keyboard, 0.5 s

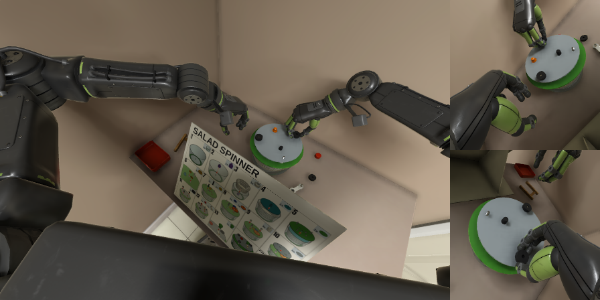R 257 461 378, 1 100 -1, -98 1 19, 18, tips 13 29 124, 24 62 125, 6 62 125, -10 40 59, -21 39 54. L 28 408 357, 0 100 1, -83 1 -56, 34, tips 15 -23 124, 23 -71 125, 6 -71 125, -10 -40 66, -21 -39 60. Base. Head 9 56. Camera 604, 0 83 56, 100 0 0

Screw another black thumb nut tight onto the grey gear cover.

R> e42 x15 ring 0 1 -1 little 0 1 -1
